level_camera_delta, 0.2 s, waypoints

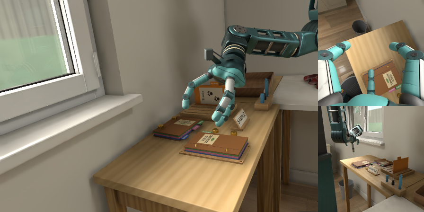R 97 210 591, -56 78 -28, -18 22 96, 103, tips 0 -64 152, 50 29 153, -50 29 152. Base. Camera 374, -4 28 96, 99 12 0

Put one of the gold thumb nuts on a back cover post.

R485502519522488521482t500508500i490494500m510494500 B500500500
